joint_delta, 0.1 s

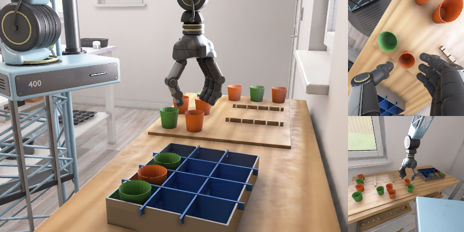R joints -33 19 2 130 0 30 -32, 458 277 111, 1 2 -100, 40 92 2, 65, tips 0 -45 176, 30 43 178, 0 43 178, -30 42 178. Torso joints 544. Camera 1111 -466 356, -67 68 -29, 71 70 0

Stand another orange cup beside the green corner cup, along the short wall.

R502501503500504499497501t500500500i500499500m500500500
